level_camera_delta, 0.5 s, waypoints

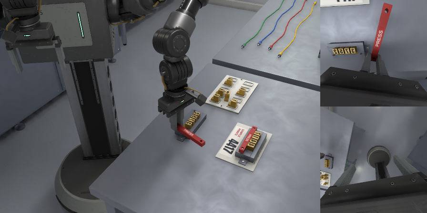R -355 460 787, 0 100 0, -100 0 -5, 110. L 21 694 786, 0 100 0, -74 0 -67, 15. Camera 779, -3 62 79, 100 5 0

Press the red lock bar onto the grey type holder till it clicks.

R501500500 L534498565500569500485
